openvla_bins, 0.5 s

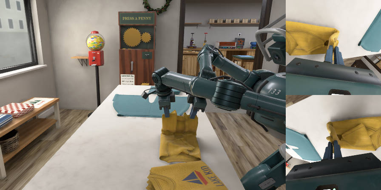R 228 93 985, -13 78 62, -9 61 -79, 6. L 113 87 996, 18 79 58, 9 -60 79, 7. Base. Camera 1296, 0 -96 -27

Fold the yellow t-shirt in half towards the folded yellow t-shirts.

124 159 92 146 129 126 18 124 160 93 145 129 127 16 128 128 128
